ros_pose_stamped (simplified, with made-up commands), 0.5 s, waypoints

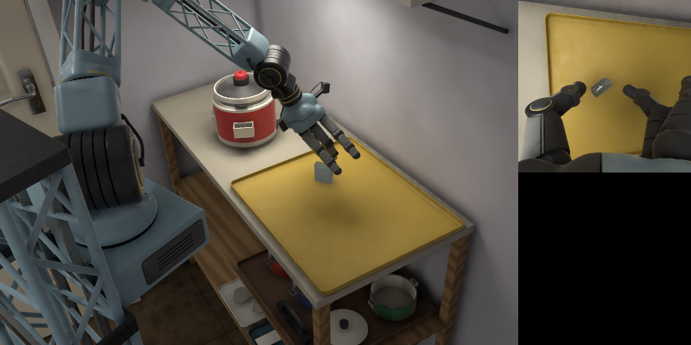R 690 6 113, 32 -27 -91, -39 -91 14, 65, tips 0 -45 176, 30 124 157, 0 44 178, -30 125 157. Camera -299 -736 949, 57 57 -59, 66 -75 -8
pose: {position: {x: 0.6900, y: 0.0056, z: 0.1130}, orientation: {x: 0.960, y: -0.180, z: 0.187, w: 0.107}}
gripper: {position: 0.0655}
thumb: {thumb_x: 0.0000, thumb_y: -0.0452, thumb_z: 0.1759}
index: {index_x: 0.0303, index_y: 0.1245, index_z: 0.1567}
middle: {middle_x: 0.0000, middle_y: 0.0436, middle_z: 0.1776}
ring: {ring_x: -0.0303, ring_y: 0.1248, ring_z: 0.1567}

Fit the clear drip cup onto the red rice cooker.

pose: {position: {x: 0.6890, y: 0.0029, z: 0.1138}, orientation: {x: 0.981, y: 0.118, z: 0.146, w: 0.055}}
gripper: {position: 0.0661}
thumb: {thumb_x: 0.0000, thumb_y: -0.0451, thumb_z: 0.1759}
index: {index_x: 0.0303, index_y: 0.1245, index_z: 0.1566}
middle: {middle_x: 0.0000, middle_y: 0.0440, middle_z: 0.1777}
ring: {ring_x: -0.0303, ring_y: 0.1249, ring_z: 0.1567}
